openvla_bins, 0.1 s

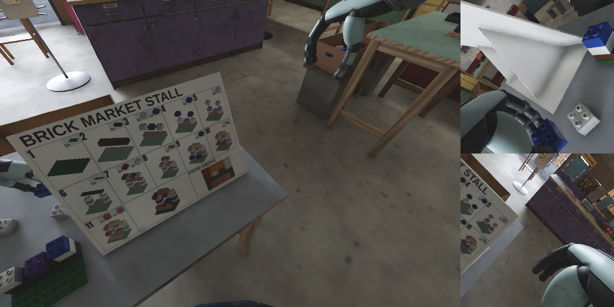R 166 -156 330, -1 65 76, -49 -67 56, 52, tips 13 7 104, 18 71 105, 3 71 105. L -471 84 470, 2 58 81, -96 25 -15, 26, tips 13 -20 104, 18 -58 105, 3 -58 105. Base. Camera 1272, 2 -64 -77

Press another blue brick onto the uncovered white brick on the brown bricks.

128 128 128 128 128 128 164 128 128 128 128 128 128 128 128 128 123 142 116 130 128 124 35 128 128 128 128 128 128 128 128 128 128 128 128
